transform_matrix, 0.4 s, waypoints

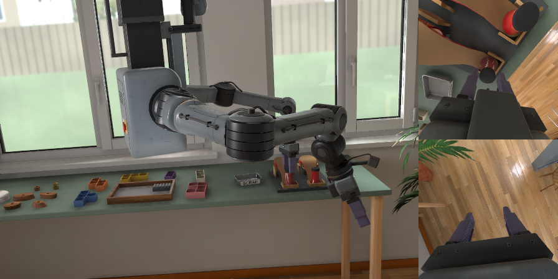R 462 -484 185, 34 -20 -92, -49 -87 0, 65. L 632 249 82, 0 0 -100, 2 -100 0, 45. Base. Camera -173 -1316 655, 26 94 -23, 96 -29 -8
right matrix: 0.799 -0.493 0.344 0.462 -0.452 -0.870 -0.199 -0.484 0.397 0.003 -0.918 0.185; gripper: 0.065
left matrix: 1.000 0.018 0.000 0.632 0.018 -1.000 0.001 0.249 0.000 -0.001 -1.000 0.082; gripper: 0.045
base: 0.000 0.000 0.000

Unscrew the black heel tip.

right matrix: 0.799 -0.493 0.345 0.462 -0.452 -0.870 -0.199 -0.484 0.398 0.003 -0.918 0.186
left matrix: 0.621 -0.784 0.004 0.632 -0.784 -0.621 0.000 0.250 0.002 -0.003 -1.000 0.082
